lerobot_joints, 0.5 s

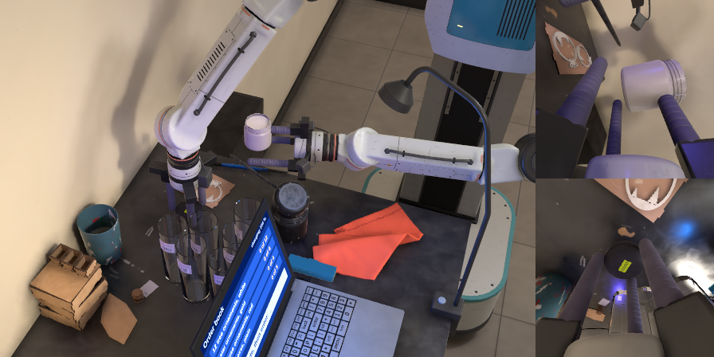R joints 116 16 -22 75 34 -50 -90, 627 -516 798, 0 0 -100, -90 45 0, 60. L joints 37 -6 100 79 -31 5 -26, 448 -431 871, 26 -97 0, 0 0 100, 71. Torso joints 718. Camera 1542 -18 1964, -66 -23 -72, -34 94 1
{"right_j1.pos": 115.5, "right_j2.pos": 16.2, "right_j3.pos": -22.4, "right_j4.pos": 74.7, "right_j5.pos": 33.8, "right_j6.pos": -49.7, "right_j7.pos": -90.2, "right_grip.pos": 52, "left_j1.pos": 36.7, "left_j2.pos": -5.6, "left_j3.pos": 99.7, "left_j4.pos": 78.7, "left_j5.pos": -31.3, "left_j6.pos": 5.1, "left_j7.pos": -26.2, "left_grip.pos": 61, "t1.pos": 717.7}

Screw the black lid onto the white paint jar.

{"right_j1.pos": 133.1, "right_j2.pos": 14.2, "right_j3.pos": -24.8, "right_j4.pos": 92.3, "right_j5.pos": 24.2, "right_j6.pos": -50.0, "right_j7.pos": -108.1, "right_grip.pos": 39, "left_j1.pos": 36.6, "left_j2.pos": -5.7, "left_j3.pos": 99.7, "left_j4.pos": 78.7, "left_j5.pos": -31.4, "left_j6.pos": 5.1, "left_j7.pos": -26.2, "left_grip.pos": 39, "t1.pos": 717.9}
